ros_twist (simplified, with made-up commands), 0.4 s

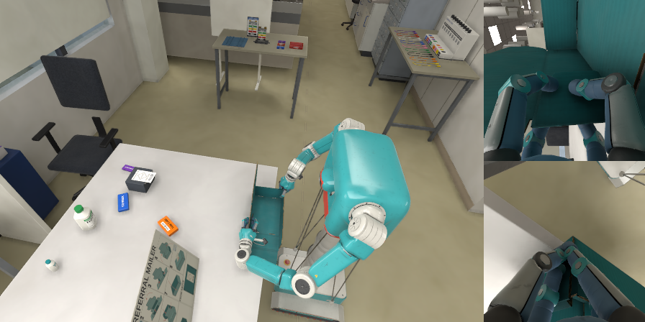R 308 -120 918, 23 6 -97, 4 100 7, 7, tips 0 -2 124, 6 0 128, 0 19 119, -6 0 128. L 450 94 931, 1 -100 -8, -69 5 -72, 10, tips 0 16 117, 18 0 120, 0 -8 117, -7 0 117. Base. Camera 379 832 2097, 12 -69 -71, -98 -19 2

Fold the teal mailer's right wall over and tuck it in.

right_twist: {linear: {x: 0.027, y: -0.004, z: -0.029}, angular: {x: -0.14, y: 0.00, z: 0.12}}
right_gripper: {position: 0.019}
right_thumb: {thumb_x: 0.000, thumb_y: -0.045, thumb_z: 0.012}
right_index: {index_x: 0.058, index_y: 0.000, index_z: 0.014}
right_middle: {middle_x: 0.000, middle_y: 0.032, middle_z: 0.006}
right_ring: {ring_x: -0.062, ring_y: 0.000, ring_z: 0.015}
left_twist: {linear: {x: 0.000, y: 0.000, z: 0.000}, angular: {x: 0.00, y: 0.00, z: 0.00}}
left_gripper: {position: 0.000}
left_thumb: {thumb_x: 0.000, thumb_y: 0.000, thumb_z: 0.000}
left_index: {index_x: 0.000, index_y: 0.000, index_z: 0.000}
left_middle: {middle_x: 0.000, middle_y: 0.000, middle_z: 0.000}
left_ring: {ring_x: 0.000, ring_y: 0.000, ring_z: 0.000}
cmd_vel: {linear: {x: 0.000, y: 0.000}, angular: {z: 0.000}}
